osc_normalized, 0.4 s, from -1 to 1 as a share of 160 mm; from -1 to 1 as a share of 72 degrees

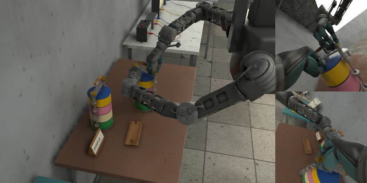R 449 -191 276, 0 0 -100, 73 68 0, 20, tips 15 29 124, 24 64 125, 7 65 125, -10 42 57. L 539 -188 236, -6 -68 -73, 7 73 -68, 0, tips 14 -46 120, 24 -49 125, 6 -52 126, -10 -41 63. Base. Camera 430 1193 1125, 7 -81 -58, -100 -8 -1

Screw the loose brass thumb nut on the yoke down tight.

[0.000, 0.000, -0.005, -0.001, -0.003, 0.019, 0.77, -0.007, -0.063, 0.018, 0.009, 0.035, 0.006, 0.001, 0.036, 0.013, 0.000, 0.000, 0.000, 0.000, 0.000, 0.000, 0.000, 0.000, 0.000, 1.00, 0.000, 0.000, 0.000, 0.000, 0.000, 0.000, 0.000, 0.000, 0.000, 0.000, 0.000, 0.000, 0.000, 0.000, 0.000]
